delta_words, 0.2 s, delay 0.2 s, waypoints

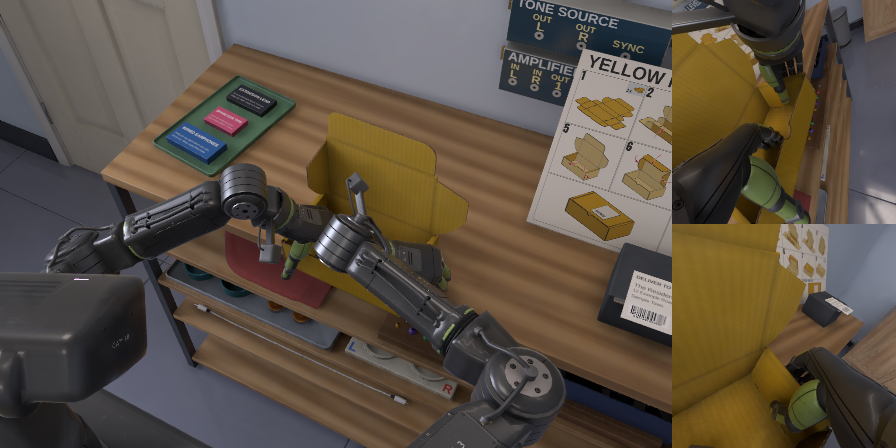R 76 894 643, 0 95 31, 100 0 -1, 26, tips 16 26 123, 21 69 125, 4 67 124, -12 65 122, -28 68 109. L -73 905 673, -4 100 0, -97 -4 -23, 96, tips 15 12 123, 21 -106 124, 4 -106 126, -13 -107 122, -28 -104 103. Base. Camera 1704, -4 76 65, 100 6 0

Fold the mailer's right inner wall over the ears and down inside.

R up 5 near 3 tipleft 5 close 20t500515496i500485497m500494499r500495500l500496500 L left 3 down 10 near 2 tipnear 1 tipleft 2t500499501i500500500m501506501l500499500 B500500500
